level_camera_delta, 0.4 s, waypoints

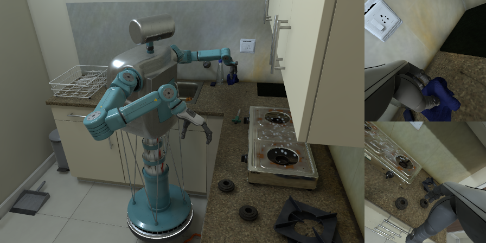R 29 639 977, 0 100 0, 95 0 -32, 92, tips 15 -7 124, 21 101 125, 4 100 125. L 341 779 2008, 0 100 1, -53 1 -85, 21, tips 22 -20 125, 29 -56 125, 5 -56 125. Base. Camera 1762, -2 50 87, 100 4 0

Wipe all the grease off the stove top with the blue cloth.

R500500500500500500501t500500500i500499500m500500500 L504486418499536500483t498459486i491523490m500514494 B500500500
